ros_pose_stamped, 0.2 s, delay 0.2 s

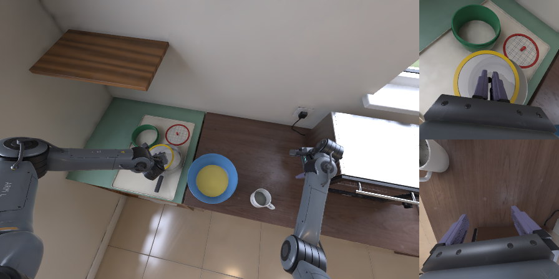R 559 -324 156, 3 5 -100, 97 25 4, 94. L 450 354 105, 51 35 -79, 57 -82 0, 11. Base. Camera 221 16 907, 43 12 -89, 26 -97 0
right_pose: {position: {x: 0.5594, y: -0.3237, z: 0.1556}, orientation: {x: -0.610, y: -0.792, z: -0.031, w: 0.004}}
right_gripper: {position: 0.0940}
left_pose: {position: {x: 0.4496, y: 0.3539, z: 0.1054}, orientation: {x: -0.903, y: -0.281, z: -0.311, w: 0.096}}
left_gripper: {position: 0.0113}
base: {forward: 0.0000, left: 0.0000, turn_left: 0.000}

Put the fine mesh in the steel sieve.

right_pose: {position: {x: 0.5590, y: -0.3233, z: 0.1554}, orientation: {x: -0.610, y: -0.792, z: -0.032, w: 0.004}}
left_pose: {position: {x: 0.4525, y: 0.3482, z: 0.1048}, orientation: {x: -0.904, y: -0.278, z: -0.312, w: 0.091}}
left_gripper: {position: 0.0003}
base: {forward: 0.0000, left: -0.0002, turn_left: 0.000}
